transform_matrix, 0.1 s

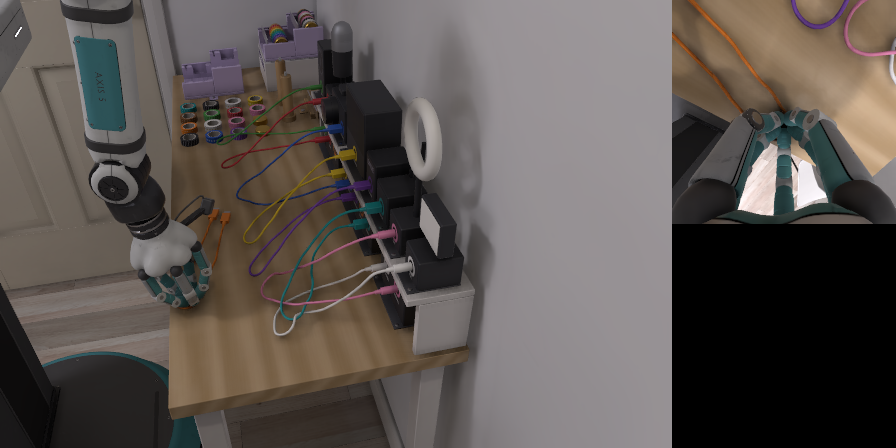R 371 -155 17, 21 1 -98, -30 -95 -7, 8, tips 0 -12 147, 12 -4 147, 7 10 147, -7 10 147, -12 -3 147. Base. Camera 470 -896 682, 16 78 -60, 98 -22 -2
matrix: 0.930 -0.304 0.206 0.371 -0.312 -0.950 0.007 -0.155 0.194 -0.071 -0.978 0.017; gripper: 0.008; thumb: 0.000 -0.012 0.147; index: 0.012 -0.004 0.147; middle: 0.007 0.010 0.147; ring: -0.007 0.010 0.147; little: -0.012 -0.003 0.147
base: 0.000 0.000 0.000

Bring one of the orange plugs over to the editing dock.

matrix: 0.930 -0.303 0.207 0.375 -0.310 -0.951 0.003 -0.152 0.196 -0.067 -0.978 0.022; gripper: 0.011; thumb: 0.000 -0.011 0.146; index: 0.010 -0.004 0.146; middle: 0.007 0.009 0.146; ring: -0.009 0.014 0.150; little: -0.015 0.000 0.148
